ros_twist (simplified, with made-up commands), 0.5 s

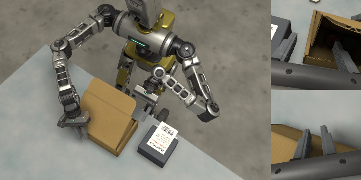R 616 6 76, 32 47 -82, 38 -86 -35, 20. L 435 168 154, 84 -4 -54, -3 -100 1, 70. Base. Camera 937 395 1403, -43 -20 -88, -49 87 4

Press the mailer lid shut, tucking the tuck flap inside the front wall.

right_twist: {linear: {x: 0.000, y: 0.000, z: 0.000}, angular: {x: 0.00, y: 0.00, z: 0.00}}
right_gripper: {position: 0.020}
left_twist: {linear: {x: -0.099, y: -0.123, z: 0.128}, angular: {x: -0.04, y: 0.47, z: -0.14}}
left_gripper: {position: 0.070}
cmd_vel: {linear: {x: 0.000, y: 0.000}, angular: {z: 0.000}}
